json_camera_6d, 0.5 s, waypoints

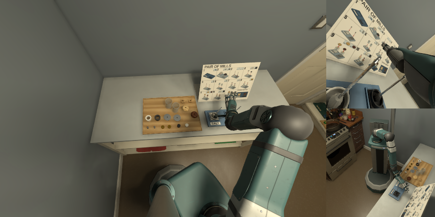R 455 -17 875, 20 4 98, 38 -92 -4, 29, tips 56 104 74, 26 144 97, 4 153 102. Base. Head 62 62. Camera 885, 0 -47 -88
{"arm": {"position": [0.455, -0.017, 0.875], "rotation": [-0.900, -0.384, 0.206, 0.384, -0.922, -0.039], "gripper": 0.029, "thumb": [0.056, 0.104, 0.074], "index": [0.026, 0.144, 0.097], "middle": [0.004, 0.153, 0.102]}, "base": [0.000, 0.000, 0.000], "head": [1.083, 1.081]}

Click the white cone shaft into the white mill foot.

{"arm": {"position": [0.397, -0.019, 0.873], "rotation": [-0.933, -0.319, 0.165, 0.320, -0.947, -0.025], "gripper": 0.029, "thumb": [0.056, 0.104, 0.074], "index": [0.026, 0.143, 0.097], "middle": [0.005, 0.153, 0.102]}, "base": [0.000, 0.000, 0.000], "head": [1.082, 1.081]}
